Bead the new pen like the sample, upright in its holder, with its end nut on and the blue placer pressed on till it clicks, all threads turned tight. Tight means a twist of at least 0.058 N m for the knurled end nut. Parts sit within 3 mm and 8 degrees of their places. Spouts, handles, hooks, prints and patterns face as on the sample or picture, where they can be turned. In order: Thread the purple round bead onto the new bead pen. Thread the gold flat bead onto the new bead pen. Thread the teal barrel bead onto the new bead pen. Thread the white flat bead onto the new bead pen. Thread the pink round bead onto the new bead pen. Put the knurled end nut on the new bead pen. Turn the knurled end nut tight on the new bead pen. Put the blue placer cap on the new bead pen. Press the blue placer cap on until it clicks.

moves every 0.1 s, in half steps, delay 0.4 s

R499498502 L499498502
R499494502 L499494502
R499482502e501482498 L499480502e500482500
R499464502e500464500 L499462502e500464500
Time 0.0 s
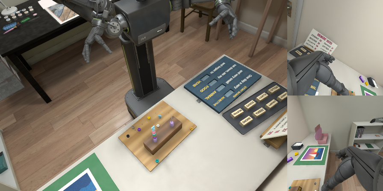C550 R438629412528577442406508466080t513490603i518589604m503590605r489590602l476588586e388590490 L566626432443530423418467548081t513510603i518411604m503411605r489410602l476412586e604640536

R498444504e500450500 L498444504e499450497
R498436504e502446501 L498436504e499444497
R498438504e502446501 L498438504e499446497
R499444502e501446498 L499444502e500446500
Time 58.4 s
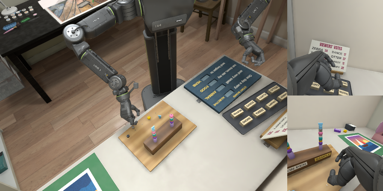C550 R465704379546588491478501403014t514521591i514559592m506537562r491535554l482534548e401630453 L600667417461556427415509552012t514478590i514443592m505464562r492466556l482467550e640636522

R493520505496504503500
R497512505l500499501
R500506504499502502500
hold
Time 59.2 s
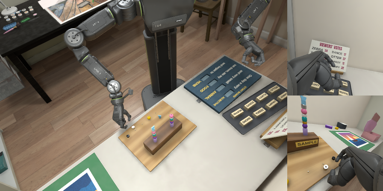C550 R454716382538590481470493405014t514521591i514559592m506537562r491534555l481533549e400636455 L600667417461556427415509552012t514478590i514443592m505464562r492466556l482467550e640636522

R505502498
R512508494
R520518490
R526526488500498500500e525510470
R525528490
R519526493
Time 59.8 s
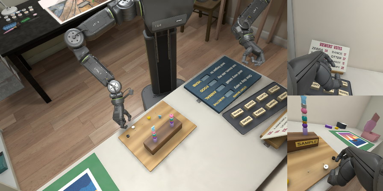C550 R455717381538591481470493405014t514521591i514559592m506537562r491534555l482533550e401636454 L600667417461556427415509552012t514478590i514443592m505464562r492466556l482467550e640636522

R510522498
R504516500
R502510501
hold
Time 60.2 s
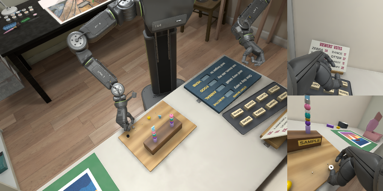C550 R459722379538591482470493405014t514521591i514559592m506537562r491534555l482533550e405638450 L600667417461556427415509552012t514478590i514443592m505464562r492466556l482467550e640636522

hold
R500500500t500502500i500497500
Rt501505500i501494500
R500500500498498499500
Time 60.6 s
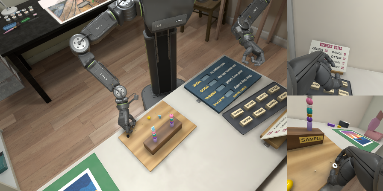C550 R460724379538591482470493405014t514521590i514559592m506537562r491534555l482533550e406640449 L600667417461556427415509552012t514478590i514443592m505464562r492466556l482467550e640636522

Ri501494500
R499500502500498500500t500502500i501494500
R499498502500498500500i500494500
hold
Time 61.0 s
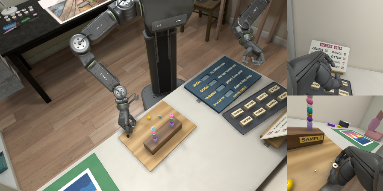C550 R460724379538590482471493405009t515524590i515554592m506537562r491534555l482533550e406640449 L600667417461556427415509552012t514478590i514443592m505464562r492466556l482467550e640636522

Rt499500499i500498498
R500490500t500503498i501496497m500500498r500500498l500500498
R504478502500502500500t500503498i501498497m500500497
R518454500500500500500i500497499r500500497
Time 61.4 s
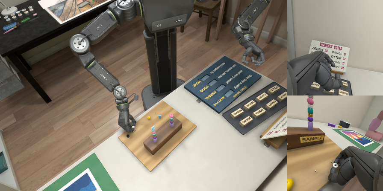C550 R460724379539590482472493404005t515525591i515549593m506537562r491534555l482533550e406640449 L600667417461556427415509552012t514478590i514443592m505464562r492466556l482467550e640636522

R534434499500496500500t500502499m500500497l500500498
R554416495500490500500t500502500r500500498e507460486
R569408491500484500500m500500498r500501498l500500498
R581406488500480500500
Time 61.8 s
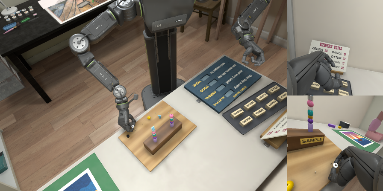C550 R461721379539590482471493404004t515526590i515549591m506537559r491534553l482533548e405639449 L600667417461556427415509552012t514478590i514443592m505464562r492466556l482467550e640636522

R589410485500478500500i501496498
R595416483500478500500i501497498m500500499r500501499l501501499
R600422481500478500500e553458454
R602430482500478500500t501504498i501496498e555456455
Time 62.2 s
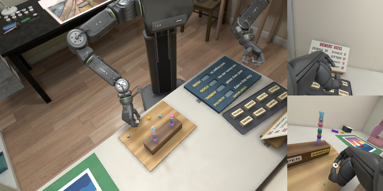C550 R474704377540591486481493402004t515526590i515548592m506537557r491535551l482533546e406632446 L600667417461556427415509552012t514478590i514443592m505464562r492466556l482467550e640636522

R600438486501478498500t500503499i500497499m500500499r500500499l500500499e561458456
R587450491499480497500e552468465
R570462493498484499500t500502499
R550474497498488499500l500500501
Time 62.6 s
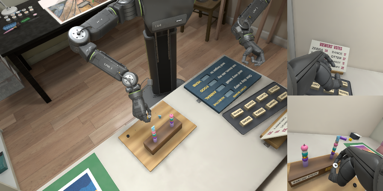C550 R489692374541591491492493401004t515526590i516548592m506537556r491535550l482534545e414624439 L600667417461556427415509552012t514478590i514443592m505464562r492466556l482467550e640636522

R534484499500492500500m500500501r500500501
R520492501
R511494501
hold
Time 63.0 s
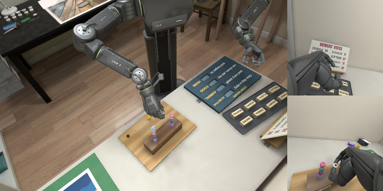C550 R502685372542590495502493400004t515526590i515549592m506537555r492535549l482534545e422620434 L600667417461556427415509552012t514478590i514443592m505464562r492466556l482467550e640636522

hold
hold
R508502502
R519504502
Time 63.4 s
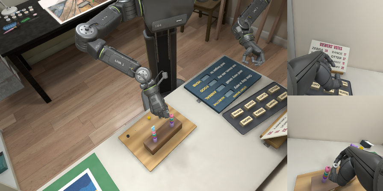C550 R505684372542590496504493400004t515526590i515549592m506537556r492535550l482534545e424619433 L600667417461556427415509552012t514478590i514443592m505464562r492466556l482467550e640636522

R524508500502498501500
R521512501
R513514502
R505514503
R501510503
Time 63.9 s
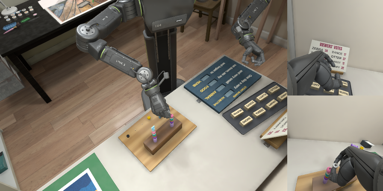C550 R508685372542591496505494400004t515526590i515549592m506537556r492535550l482534545e426620432 L600667417461556427415509552012t514478590i514443592m505464562r492466556l482467550e640636522

R499506502
hold
hold
hold
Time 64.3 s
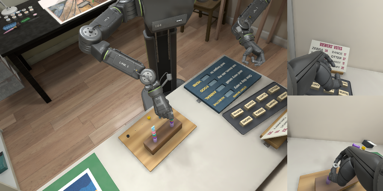C550 R509687372542591497505494400004t515526590i515549592m506537556r492535550l482534545e428621431 L600667417461556427415509552012t514478590i514443592m505464562r492466556l482467550e640636522

Lt500500501i500499502m500500501
Lt500505507i500492508m499499510
Lt500517513i501480513m499489528
Lt500525512i504473510m499465539
Lt500525506i504477504m501454532
Lt498517500i502489499m501459514
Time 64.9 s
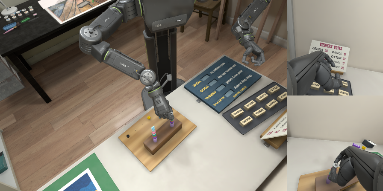C550 R509688372542591497505494400004t515526590i515549592m506537556r492535550l482534545e428621431 L600667417461556427415509552013t514478591i514442593m505464563r492466556l482467550e640636522

Li503496499m501476502
hold
hold
hold
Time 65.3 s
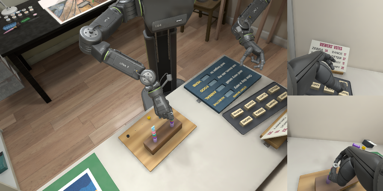C550 R509688372542591497505494400004t515526590i515549592m506537556r492535550l482534545e428621431 L600667417461556427415509552073t514505605i518412605m505426606r492466556l482467550e640636522

R499498502500502500500t500501500i500498499 L488502497t500490501i500506501m500505500
R497498501t499500500i500499500 L474508490501502498500t500484501i500512501m500511500
R488496501t500499500i500501500 L449518478504504497500i500512501m500512500
R478494500t500498500i500502500 L427528467506506496500t500495500i500509500m500511500
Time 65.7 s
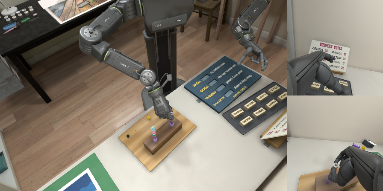C550 R509688372542591497505494400004t515526590i515549592m506537556r492535550l482534545e428621431 L600667417461556427415509552081t512510603i520411604m505411605r492466556l482467550e640636522

R466488501500500504500t500497500i500503500e484480510 L406536460506508496500t500498500i500504500m500505500e476544402
R461482499501500512500t500497500i500503500 L395540454506510496500t500498500i500499500m500500499
R475472501502500523500t500496500i499506499m500500502r500500502l500500501 L387542453507510495500t500499500i500501500m500502500
R496466505503500535500t500499500m500500504l501499502 L388542451509510495500m500502500
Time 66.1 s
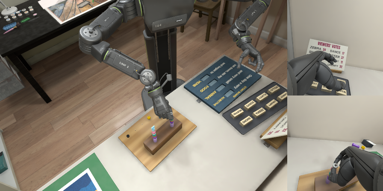C550 R508687372542591496504494400006t514525590i515550592m506537556r492535550l482534545e427621431 L593670414460558429416509554059t512495604i520424606m505423605r492466556l482467550e639640515

R519468507504500542500m500500505l501499503 L388542451509510495500e437546395
R530472508503502544500r500500502e569468476 L390542452508510497500e432540401
R530480508503502539500t500501500l500499502e566482478 L390542452507510495500e425536406
R525486508502502532500r500500502l500500502e560488482 L390542452507510495500e420534413
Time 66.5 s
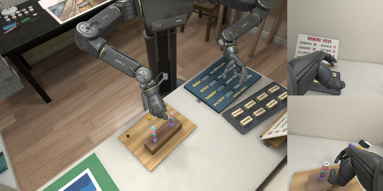C550 R503684372532595497505496400013t514521590i514556592m506537558r492535552l482534546e427615432 L575678406458562434420509559056t513494604i520426606m505426605r492466556l482467550e632649496

R517492506502500523500m499500501 L387542453507510495500e415530419
R512494503501500516500r500499501l500500501 L387540453506510496500e409526425
R505496503501500512500 L390540452506510496500e407522431
R504498502r500499501 L390540452507510495500e401520437
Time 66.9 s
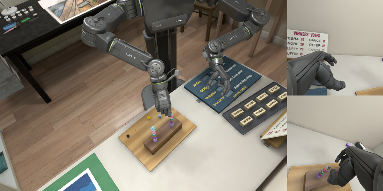C550 R507680372509600499504499400012t514522590i514557591m506537562r492535554l482533549e438610429 L556686397456566439424508564055t513494604i520426606m505427605r492466556l482467550e620656480

L393540451507510495500e399516443
R501498503 L397540455507510495500e399512452
L413534460506508496500e410508461
L429526468505506498500e424506473
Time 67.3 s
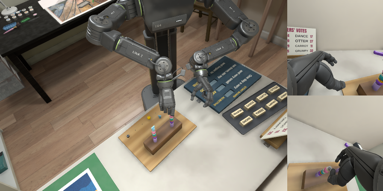C550 R508680373500600500504500400012t514522590i514557591m505537562r492534555l482533550e443608428 L534694387454571446428507569055t513494604i520426606m505427605r492466556l482467550e604660467

L449518478e442504481
L465512485503502499500
L481508493
L491502496500502500500
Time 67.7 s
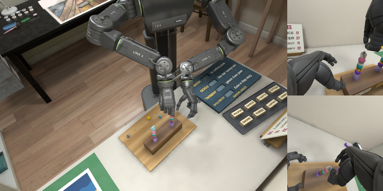C550 R508680373500600500504500400012t514522590i514557591m505537562r492534555l482533550e443608428 L520700381454574450432506573055t513494604i520426606m505427605r492466556l482467550e588662460

hold
hold
hold
hold
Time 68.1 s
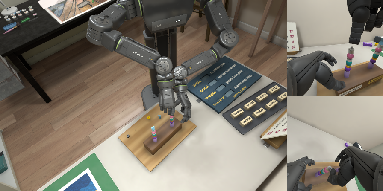C550 R508680373500600500504500400012t514522590i514557591m505537562r492534555l482533550e443608428 L515702379454574452432505574055t513494604i520426606m505427605r492466556l482467550e582662459

L501500503
hold
R503498504
hold
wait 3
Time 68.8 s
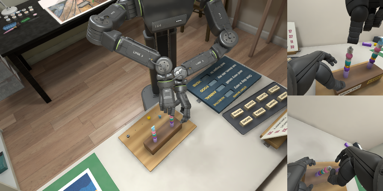C550 R508680373500600500504500400012t514522590i514557591m505537562r492534555l482533550e443608428 L515702378453574452433505574055t513494604i520426606m505427605r492466556l482467550e582662459

Rt500498504i500503505m500500504
Rt500489511i498513512m500502518
Rt500477514i502524513m499521536
Rt501473509i505525507m500541536
Rt499479502i506517501m500549523
Rt498489499i505508499m502532507
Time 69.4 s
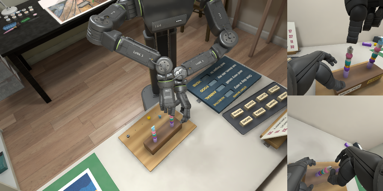C550 R508680373500600500504500400014t514521593i514559595m505536565r492534555l482533550e443608427 L514702378453574452433505574055t513494604i520426606m505427605r492466556l482467550e582662459

Rt498495498i502503499m501517500
hold
R501498503500494500500t500504501i500498501m500497500 Lt500497500i500502500m500503500
R501498503500466500500t500509501i500493500m500489500 L496500498t500491500i500507500m500508500
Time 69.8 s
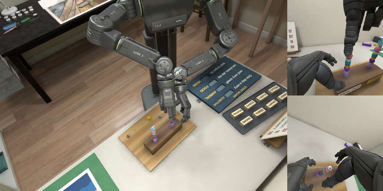C550 R508680373500600500504500400080t514491604i519588605m505584606r492534555l482533550e443608427 L515702378453574452433505574055t513494604i520426606m505427605r492466556l482467550e582662459

R501498503500432500500t500514501i500489500m500488500 L492504494t500488500i500511500m500512500
R499500502500408500500t500514500i500489499m500488500e455512511 L487508489t500488500i500511500m500511500
R497498501500398500500t500512500i500489500m500488500 L484512488t500497500i500501500m500502500
R499498502498394499500t500513500i500488500m500488500 L482512487t501488498i500506499m500506498r500500498l500500499
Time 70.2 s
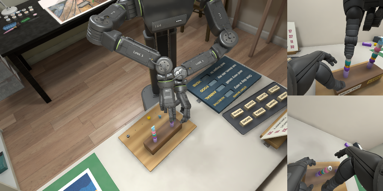C550 R508680373500600500506500400080t513492604i520586605m505586605r492534555l482533550e442608428 L515702378453574452433505574053t513493604i520428606m505428605r492466556l482467550e582662459

R500496500499394497500t500514500i500487500m500488500 L485512486t500498500i500504500m500502500r500499500l500501500
R501498498499394497500t500511500i500488500m500489500 L486510487t500494499i500506499m500504499r500500499
R502498501499394497500t500503500i500499500m500498500 L487510489t501486496i499510498m500509498r500500498l500500498
R502498501499394497500t501512497i500495499m500494498r500500498l501500498 Lt500502501i500499500m500500501r500500501l500499500
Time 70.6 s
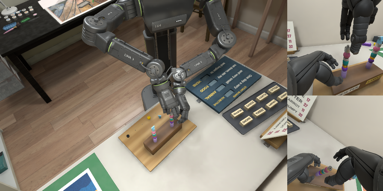C550 R508680373499600501556502417050t513508604i520571605m505570605r492534555l482533550e434611430 L512704376453574452433505574032t513482604i520437606m505438605r492466555l482467550e578663458

R503498504499398497500t500502500i500497500m500498500r500500501l501500500 Li500497501l500500501
R503500504499422497500t500507498i500495499m500495499r500500499l500500499e552534480 L502500501t499510502i501496501
R503504504499450497500t499497501i500500501m500500501r500500501l500500501 Lt500505500m500498500
R501508503498464499500t500504500i500498500m500498500 Lt500501500
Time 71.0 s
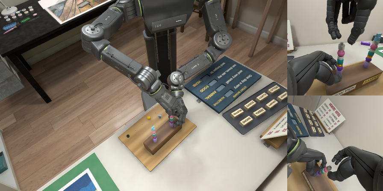C550 R508680372499600501594501465028t513520604i520561605m505560605r492534555l482533550e434623428 L509706374453574452433505574013t513472602i519446604m505446604r492466554l482467549e574663457

R501514503500464500500t500496502i500501501m500501501
R501518503500462500500t500497501
R504518502500462500500i500501500
R503514504499468502500
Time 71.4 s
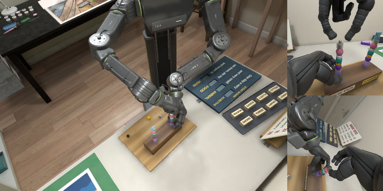C550 R508680372501600500599499511019t513525604i520557605m505556605r492534555l482533550e441628426 L509706373453574452433505574027t513481604i520441605m505442605r492466556l482467550e573663457

R501510503499476502500
R500504504499486502500
hold
hold
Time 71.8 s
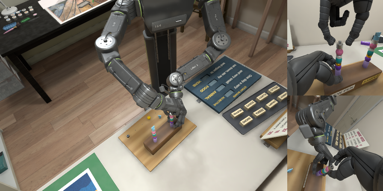C550 R508683372501600501595499530022t513522605i520557606m505557605r492534555l482533550e448631424 L509706373453574452433505574026t513480605i520441605m505442605r492466556l482467550e573663457

hold
hold
hold
L503498504
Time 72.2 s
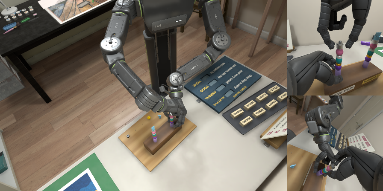C550 R508684372500600500592500538023t513522605i520557605m505557605r492534555l482533550e451632424 L509706373453574452433505574026t513480605i520441605m505442605r492466556l482467550e573663457

hold
L504498502
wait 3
Rt500504500i500497500m500497500 L501498503t500496500i500503500m500503500
Rt500506500i500495500m500495500 L499498502t500494500i500506500m500505500
R500498504500502500500t500506500i500495500m500495500 Lm500505500
Rt500505500i500495500m500495500 Lt500495500i499506500m500505500
Rt500503499i500499499m500498499 Lt500495500i500505500m500505500
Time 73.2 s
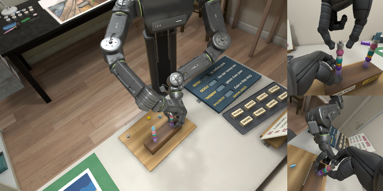C550 R508684372500600500592500538023t513522605i520557605m505557605r492534555l482533550e451632424 L509706373453574452433505574026t513480605i520441605m505442605r492466556l482467550e574663457

R501498503500508500500t500507498i500497499m500496499r500500499l500500499 Lt500497499i499502499m500501499
R501498503499544502500t501512495i499495498m500494497r500500497l500500498 Lt501492497i499504498m500502498r500500498l500500498
R501498503499586502500t501513495m500493497l501500498e419476517 L501500503t501487495i499506497m500504497l501500498
R500496504498616499500t501511496i499496499l501500498 Lr500500497
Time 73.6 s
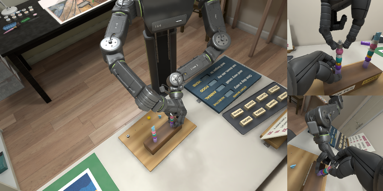C550 R508684372500600500593500537011t513528605i520551605m505551606r492534555l482533550e450632424 L509706373453574452433505574014t513474605i520448606m505448605r492466556l482467550e573663457

R501496507499626497500t500510497r500500498l501500498e424436524 L501498503i499507498m500504499l501500498
R504496506499622497500r500500498 Lr500500498
R504496506499614497500m499493497r500500498l500500498 Lr500500498l500500498
R504498506499608497500e506440505 Lr500500498l500500498
